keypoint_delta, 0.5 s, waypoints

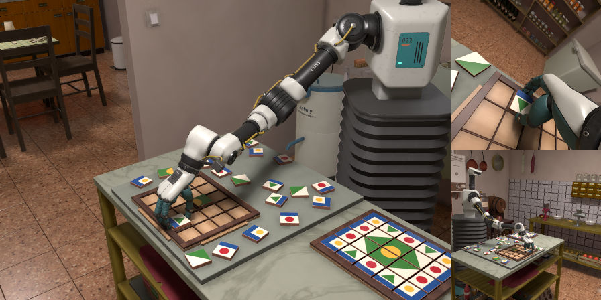R -153 704 1007, 0 100 0, -82 0 -58, 47, tips 15 14 125, 24 76 125, 6 77 125, -10 43 56, -22 42 51. Base. Camera 751, -1 45 90, 100 3 0

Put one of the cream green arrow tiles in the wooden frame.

R500500500513501508488501491t500494500i500509500m500508500r500499504l501497504
